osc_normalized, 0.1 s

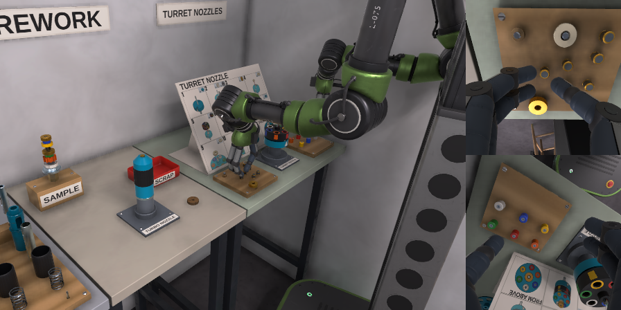R 273 -277 143, 0 0 -100, -36 93 0, 88, tips 0 -53 145, 12 52 147, -12 52 147. L 391 71 50, 0 0 -100, -32 -95 0, 15, tips 0 17 145, 12 -16 146, -12 -15 146. Base. Camera -11 961 602, 39 -80 -46, -88 -47 6

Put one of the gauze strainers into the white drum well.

[0.000, 0.000, 0.000, 0.000, 0.000, 0.000, -0.39, 0.000, 0.000, 0.000, 0.000, 0.000, 0.000, 0.000, 0.000, 0.000, -0.003, -0.001, -0.018, 0.000, 0.000, 0.000, 0.76, 0.000, 0.000, 0.000, 0.000, 0.000, 0.000, 0.000, 0.000, 0.000, 0.000, 0.000, 0.000]
